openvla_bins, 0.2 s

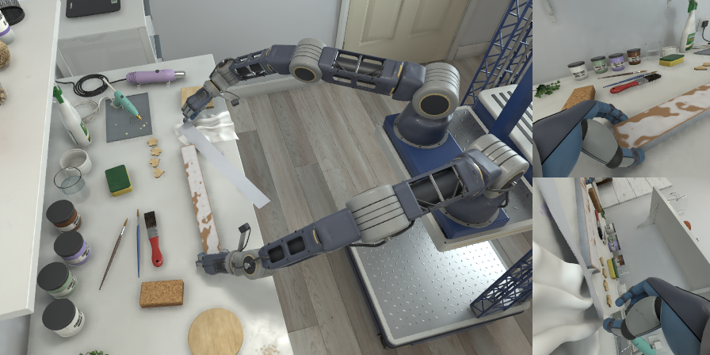R -268 -205 1434, -54 57 62, -51 37 -78, 14, tips 12 21 105, 13 58 106, 5 37 62, -8 33 55. L -150 219 1163, -17 -1 99, 96 -24 16, 44, tips 13 -9 105, 20 -66 105, 6 -66 105, -8 -36 47. Camera 1083, -1 -59 -81

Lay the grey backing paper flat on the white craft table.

138 127 118 124 128 128 43 128 128 128 128 128 128 128 128 128 128 128 128 128 128 128 128 128 128 93 128 128 128 128 128 128 128 128 128 128 128 128
